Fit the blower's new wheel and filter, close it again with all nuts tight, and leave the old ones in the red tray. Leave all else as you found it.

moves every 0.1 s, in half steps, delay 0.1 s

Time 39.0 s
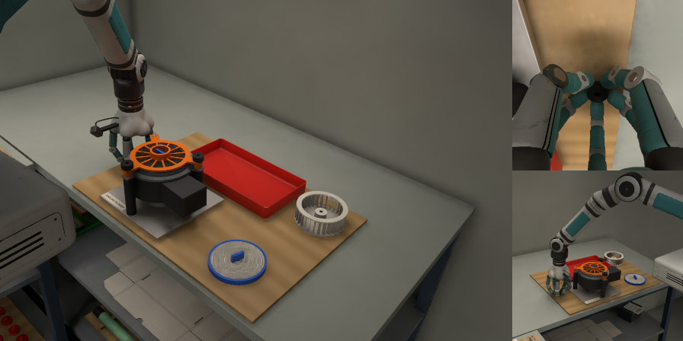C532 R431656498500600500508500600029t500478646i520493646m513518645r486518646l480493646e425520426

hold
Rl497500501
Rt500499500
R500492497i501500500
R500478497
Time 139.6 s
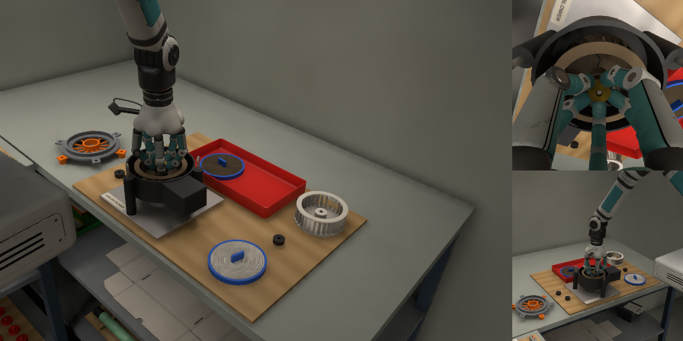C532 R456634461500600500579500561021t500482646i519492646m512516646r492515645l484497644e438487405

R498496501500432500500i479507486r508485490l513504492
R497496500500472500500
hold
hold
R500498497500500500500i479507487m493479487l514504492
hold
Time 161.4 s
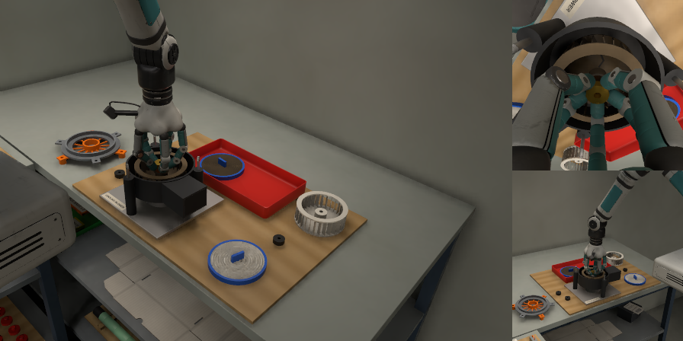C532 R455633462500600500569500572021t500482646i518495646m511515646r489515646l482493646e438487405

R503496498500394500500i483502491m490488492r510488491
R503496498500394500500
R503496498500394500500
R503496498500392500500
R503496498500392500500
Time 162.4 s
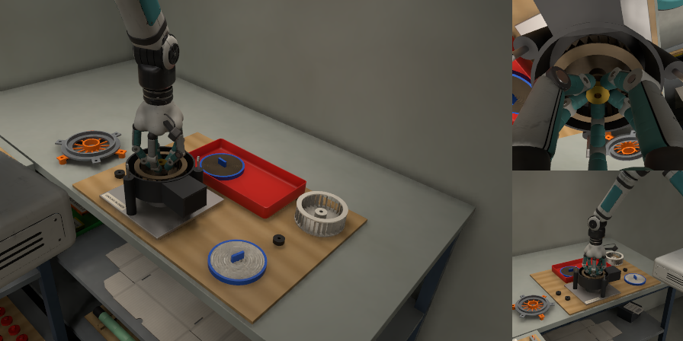C532 R456633462500600500406500534021t500482646i518495646m512515646r489515646l482494646e438487405

R502494499500394500500
R502492499500394500500
R500492497500392500500
R500492497500392500500
R502496496501414502500
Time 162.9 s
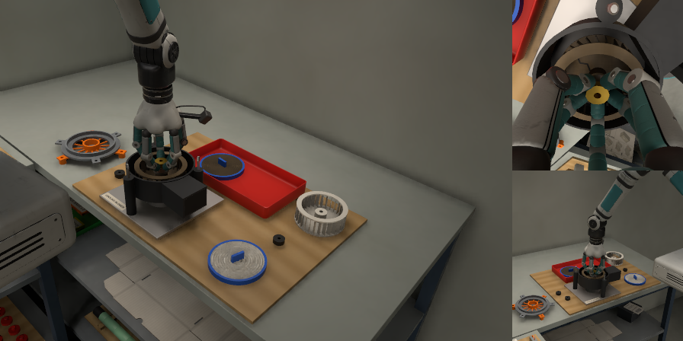C532 R456632462500600500421500439021t500482646i517495646m511515646r489515646l482494646e438487405

R502498496501456502500
R500498497500488500500
hold
hold
R499470496
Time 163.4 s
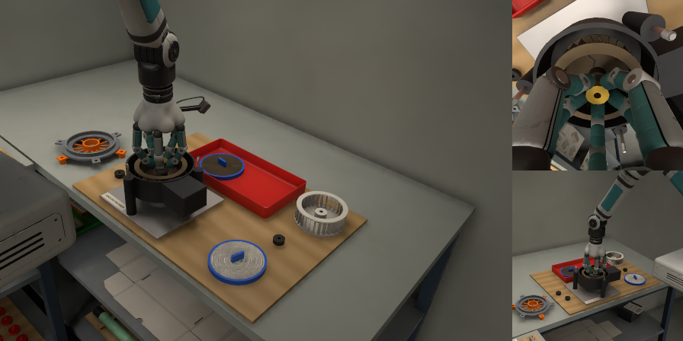C532 R456632462500600500450500413021t500482646i517495646m511515646r489515646l482493646e438487405

R500442497
R499434508502506499500
R496444521500516500500
R489460546500528500500
R486474571500540500500
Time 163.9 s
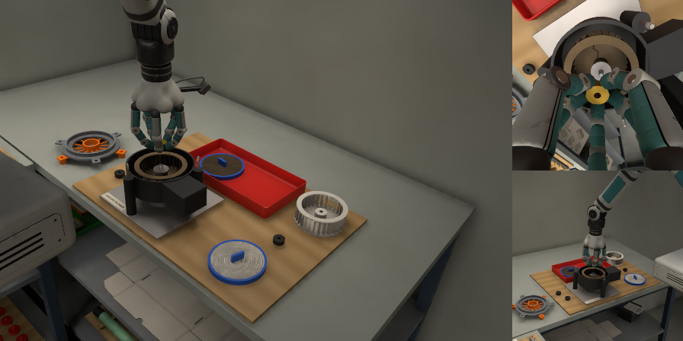C532 R455620464500600500446500416021t500482646i517495646m511515646r489515646l482493646e436481399

R480486593500546500500
R477492605501546502500i483501490l514507491
R475496609501546502500
R478498607500546500500
R482510592502546499500
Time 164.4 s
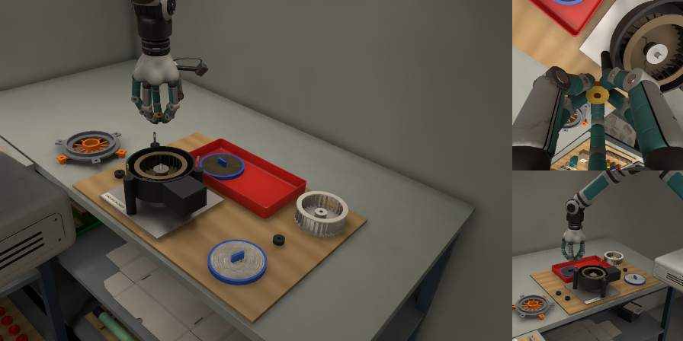C532 R450617490500600500417500445021t500482646i517494646m511515646r489515646l481494646e433492410

R484526575503546500500i483502491m488489492
R488550554503546500500
R492572539502544499500
R494594525502538499500
R496606518503530500500
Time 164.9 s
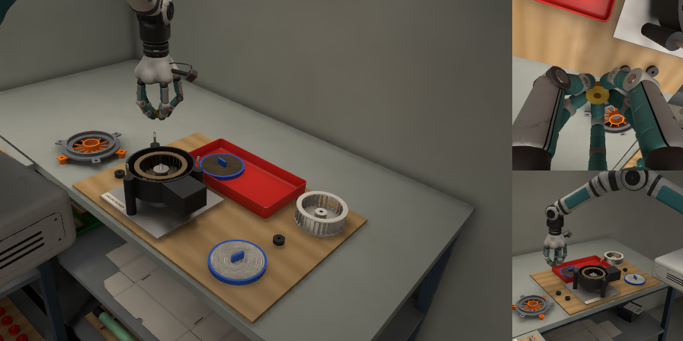C532 R445630510501600499401500488021t500482646i517494646m511515646r489515646l481494645e431517424

R499600508501516502500
R500586503
R500566500m488489491r510487491l515505492
R500546497
R500522497
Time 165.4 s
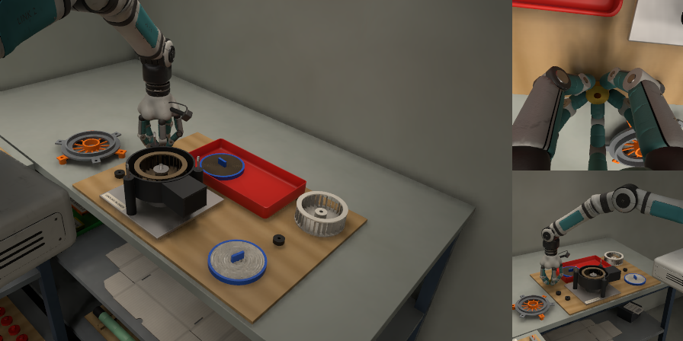C532 R445653513500600499400500498021t500482646i517494646m511515646r489515646l482494646e432534428

hold
hold
R500496497502500499500
hold
hold
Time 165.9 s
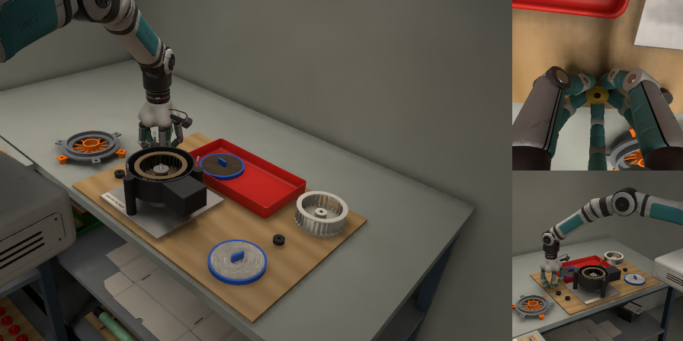C532 R445656513500600500400500498021t500482646i517494646m511515646r489515646l482493646e432536429

Rt500508497i487502494m491492494r508490494l511505494
Rt500503499i496501498m497497498r503497498l504502498
Rt500500499i500500499m500501500r500501500l499500500
Rt500500499i500499500
Rt500499500i500499500m500501500r500500499
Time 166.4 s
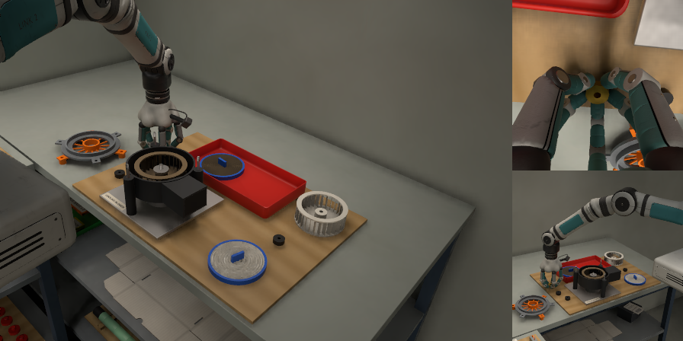C532 R445656513500600500400500498024t500480646i519495646m512516646r488516646l480493646e432536429

Rt500499500i501499500r500500499l499500500
Rt500497500i502499500m501502500r498502500l497499500
Rt500492499i507497499m504506499r496506500l493498499
Rt500493500i506498500m504505500l494498500
hold
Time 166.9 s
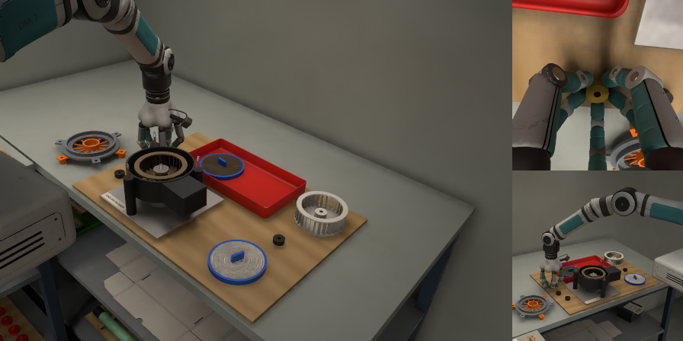C532 R445656513500600500400500498033t500475646i523492646m514520646r485520646l476492646e432536429

R500496497r499502501l499500501
R500484497
R500466497i501500500
R501440494
R501418492500502500500
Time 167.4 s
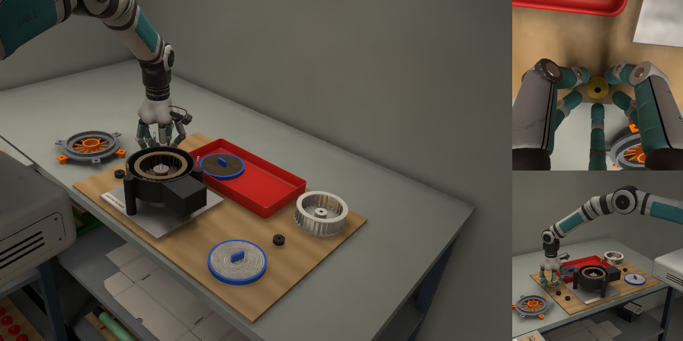C532 R445651513500600500400500498039t500472646i526492646m516522646r484523647l473491647e432530428

R503398488500506500500
R504388479498512501500
R505394471498520501500
R508408464500526500500
R511432449500526500500
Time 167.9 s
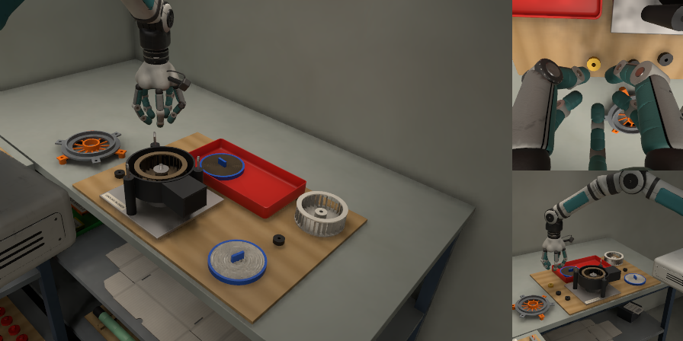C532 R446625508500600500400500510039t500472646i526492646m516522646r484523647l474491647e431507420

R514452432500526500500
R518474411498528501500
R523488395498528501500
R526496385498526501500
R526498385500526500500
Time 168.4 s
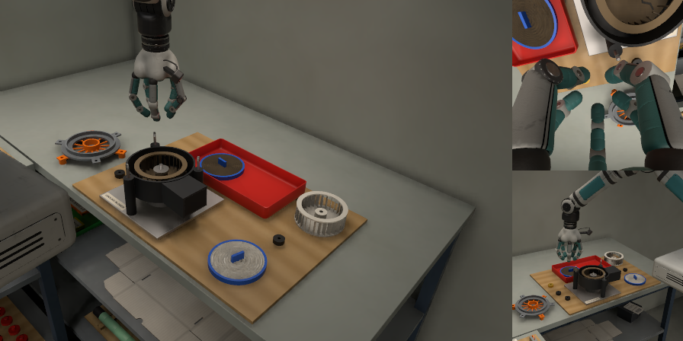C532 R451616486500600500406500535039t500472646i526492646m516522646r484523647l474491647e434487406

R523504395499528498500
R519512410497526500500
R512522436498520501500
R509526458500514500500
R504516479500508500500
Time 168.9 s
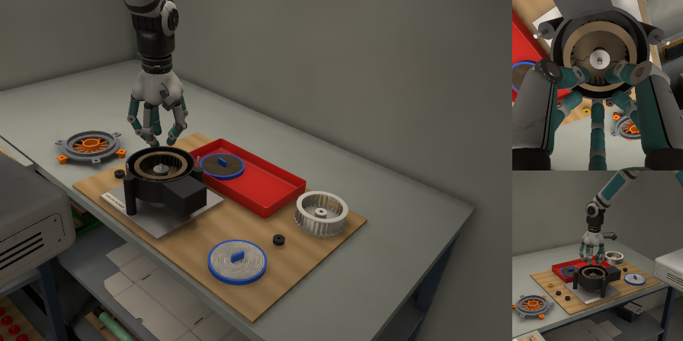C532 R455620463500600500416500555039t500472646i526492646m516522646r484523647l474491647e436480399

hold
R500498497
hold
Rt500501500
Rt500503502i500501502m500500502r501500502l500501502
Rt500526498i499502505m499499505r502498504l501504505
Rt500543490i498504507m498498507r503499507l496504508
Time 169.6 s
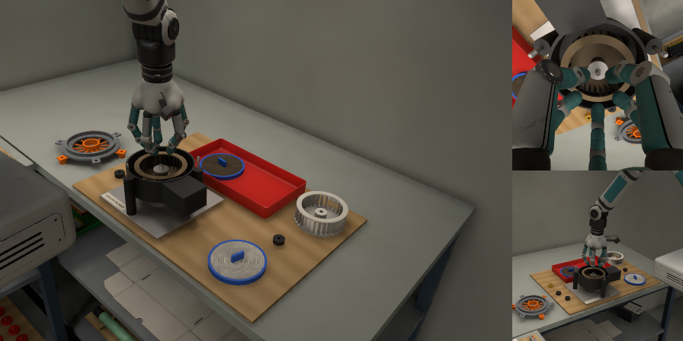C532 R456621462500600500418500557039t500473647i527492647m516522647r484523647l473491647e436480399

Rt500543485i498504506m498498506r501503507l500506506
Rt500527487m497498503r504498503l503505503
Ri495503500m497496500
Rt500507494i498501500m498498500r502497500
Ri500500501m500500501
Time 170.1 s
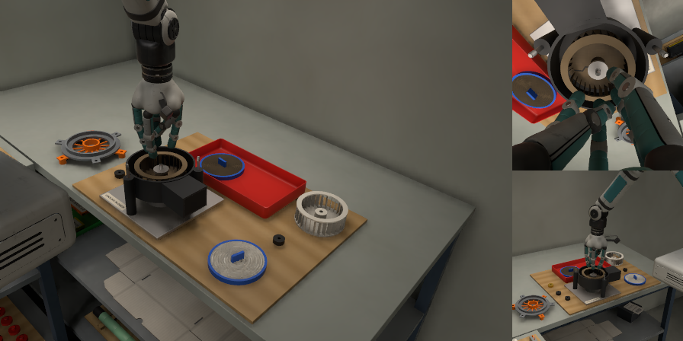C532 R456621462500600500417500556033t500522634i525496655m514521655r487523655l472498656e436480399

R500502497
R500516497
R500534497
R500546497
R500548497i501500500
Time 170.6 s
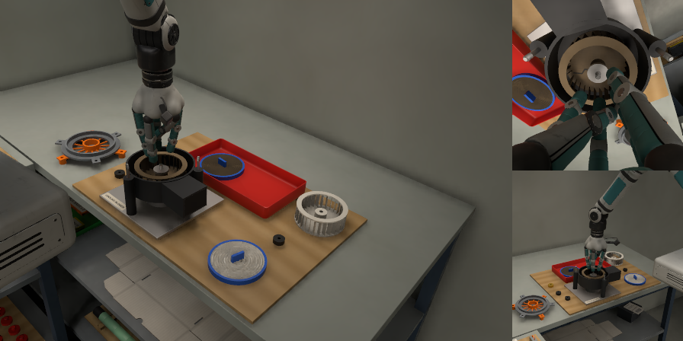C532 R456625462500600500417500556035t500526630i526496656m514521656r487522656l474499655e437482401

R499540496
R500528497i501500500
R500514497i500500499
Ri499500500
hold
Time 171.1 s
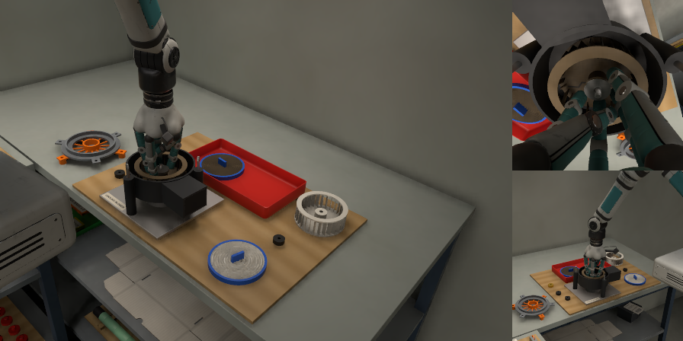C532 R456635462500600500417500556035t500526630i526496655m514521656r487522656l474499655e438488406

hold
Ri501495500l499495500
Ri499496500l505497499
Ri493499498l507498498
Ri494501498l507499498
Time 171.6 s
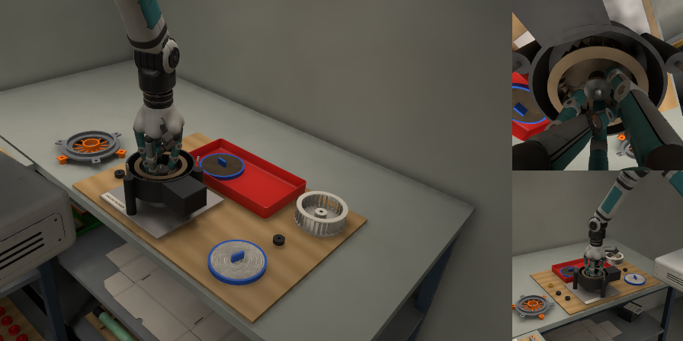C532 R456635462500600500417500556035t500526630i525493656m514521656r487522656l475495655e438488406

Ri494502498l507499498
Ri494502498l507498498
Rl507498498
Ri494501498l507499498
Rl506501498
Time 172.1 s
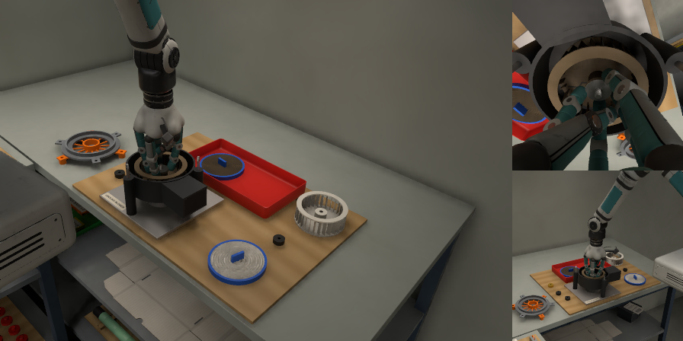C532 R456635462500600500417500556035t500526630i521494654m514521656r487522656l480492654e438488406

hold
hold
R500470497
R499440498
R498424507500496500500
